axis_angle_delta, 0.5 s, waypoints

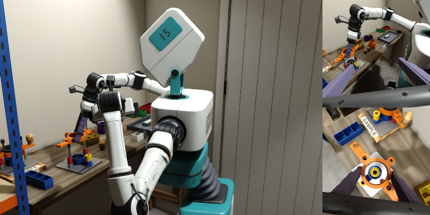R 510 56 983, 31 19 -93, 53 -85 0, 83. L 237 232 1148, 32 -83 -46, -89 -43 16, 128. Base. Camera -239 1263 1515, 27 -92 -28, -96 -29 0

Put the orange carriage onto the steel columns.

right position: -0.1 0.0 -1.2; rotation: -0.26 -0.79 0.56 0.6; gripper: 7.3
left position: 0.0 0.0 0.0
base: 0.0 0.0 0.0
